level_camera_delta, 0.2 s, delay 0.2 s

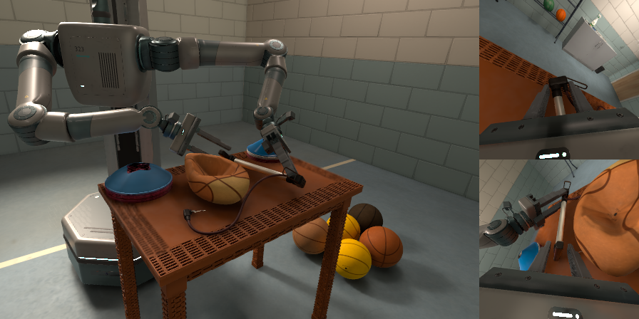R -38 332 890, 89 46 5, -37 77 -52, 42. L 175 348 779, 31 47 -83, -49 -67 -56, 50. Camera 1021, 1 36 93, 100 -4 0

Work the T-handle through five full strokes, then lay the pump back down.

R489495501500500499500 L500500500500500500490
